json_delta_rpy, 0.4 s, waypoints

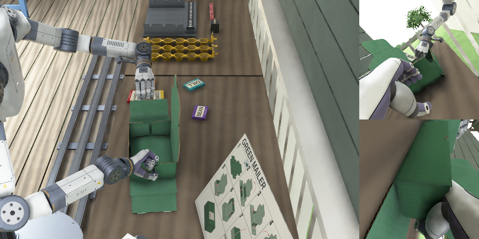R 543 -201 26, 78 -10 -62, 20 97 10, 0, tips 12 35 107, 20 48 106, 7 45 62, -11 43 56, -22 42 51. L 532 167 82, -7 -54 -84, 9 83 -54, 52, tips 15 -13 125, 21 -80 125, 4 -80 125, -13 -81 122, -27 -83 109. Base. Camera 408 -1395 1135, 14 79 -59, 98 -18 -1

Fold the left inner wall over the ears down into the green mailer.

{"right": {"position": {"x": 2.5, "y": -1.9, "z": -7.9}, "rotation": {"roll": 0.1, "pitch": -0.9, "yaw": -0.1}, "thumb": {"thumb_x": 4.0, "thumb_y": 12.4, "thumb_z": -6.3}, "index": {"index_x": 2.0, "index_y": -9.9, "index_z": -5.9}, "middle": {"middle_x": 0.0, "middle_y": 0.0, "middle_z": -0.1}, "ring": {"ring_x": 0.8, "ring_y": -0.5, "ring_z": 0.4}, "little": {"little_x": 0.7, "little_y": -0.1, "little_z": 0.8}}, "left": {"position": {"x": -4.7, "y": -38.6, "z": 8.8}, "rotation": {"roll": 0.3, "pitch": 0.1, "yaw": 0.0}, "grip": 0.53, "thumb": {"thumb_x": 0.1, "thumb_y": 0.0, "thumb_z": 0.0}, "middle": {"middle_x": 0.0, "middle_y": 0.9, "middle_z": 0.0}, "ring": {"ring_x": 0.0, "ring_y": -0.2, "ring_z": 0.0}, "little": {"little_x": 0.0, "little_y": 0.2, "little_z": 0.0}}}
